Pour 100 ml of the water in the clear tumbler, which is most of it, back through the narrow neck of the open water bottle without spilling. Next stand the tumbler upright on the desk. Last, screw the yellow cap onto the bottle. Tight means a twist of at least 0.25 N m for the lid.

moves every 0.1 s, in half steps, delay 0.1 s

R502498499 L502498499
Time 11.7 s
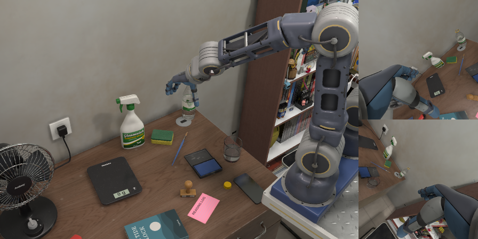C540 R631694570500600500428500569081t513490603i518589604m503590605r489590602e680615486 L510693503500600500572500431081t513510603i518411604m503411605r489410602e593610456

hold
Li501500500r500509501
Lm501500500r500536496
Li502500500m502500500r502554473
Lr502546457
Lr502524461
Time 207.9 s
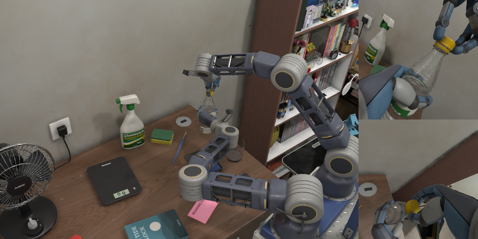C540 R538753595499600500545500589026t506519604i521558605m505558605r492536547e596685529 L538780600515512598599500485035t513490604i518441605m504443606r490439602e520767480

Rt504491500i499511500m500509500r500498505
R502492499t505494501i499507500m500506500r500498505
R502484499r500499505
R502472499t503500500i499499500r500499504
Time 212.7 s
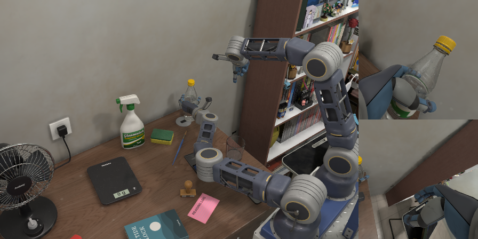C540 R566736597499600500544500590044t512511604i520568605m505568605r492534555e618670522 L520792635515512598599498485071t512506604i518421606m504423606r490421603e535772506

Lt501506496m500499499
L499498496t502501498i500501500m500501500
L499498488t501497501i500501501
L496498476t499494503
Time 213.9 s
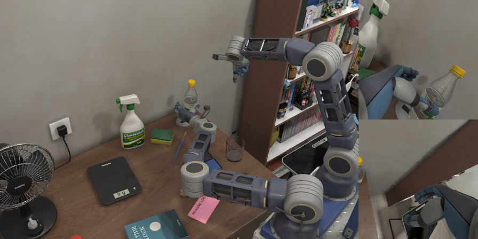C540 R566736597499600500544500590044t512511604i520568605m505568605r492534555e618670522 L516785611515512598599498485081t513507604i518414605m504413605r490414602e521767482

hold
L502496496
hold
hold
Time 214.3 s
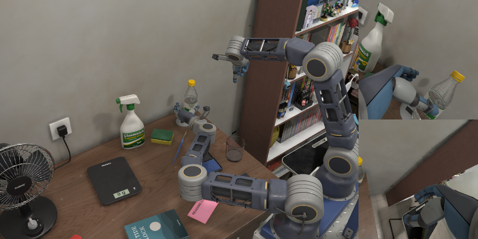C540 R566736597499600500544500590044t512511604i520568605m505568605r492534555e618670522 L516783607515512598599498485081t513507604i518414605m504413605r490414602e519766479

hold
hold
hold
L503498500
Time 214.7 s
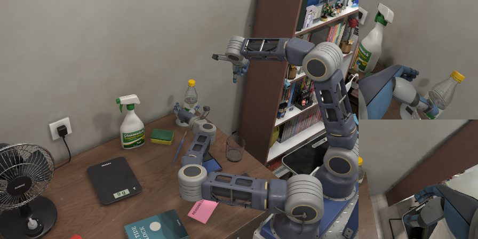C540 R566736597499600500544500590044t512511604i520568605m505568605r492534555e618670522 L516783607515512598599498485081t513507604i518414605m504413605r490414602e519766479

hold
hold
hold
hold
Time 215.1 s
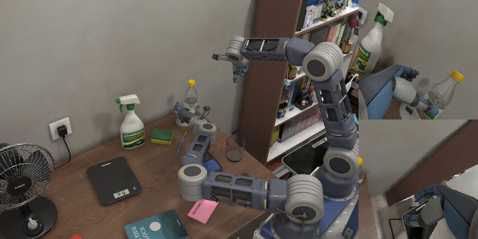C540 R566736597499600500544500590044t512511604i520568605m505568605r492534555e618670522 L516783607515512598599498485081t513507604i518414605m504413605r490414602e519766479

hold
hold
hold
hold
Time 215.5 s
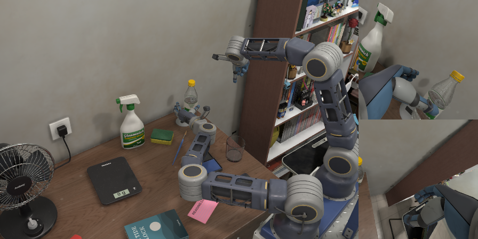C540 R566736597499600500544500590044t512511604i520568605m505568605r492534555e618670522 L516783607515512598599498485081t513507604i518414605m504413605r490414602e519766479

hold
hold
hold
hold
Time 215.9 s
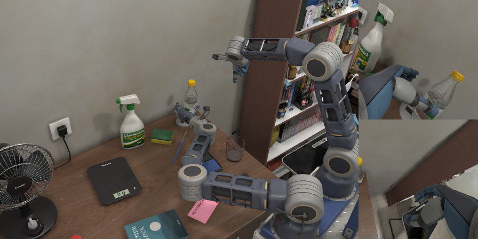C540 R566736597499600500544500590044t512511604i520568605m505568605r492534555e618670522 L516783607515512598599498485081t513507604i518414605m504413605r490414602e519766479

hold
hold
hold
hold
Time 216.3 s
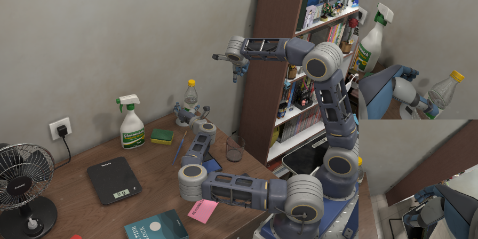C540 R566736597499600500544500590044t512511604i520568605m505568605r492534555e618670522 L516783607515512598599498485081t513507604i518414605m504413605r490414602e519766479

done
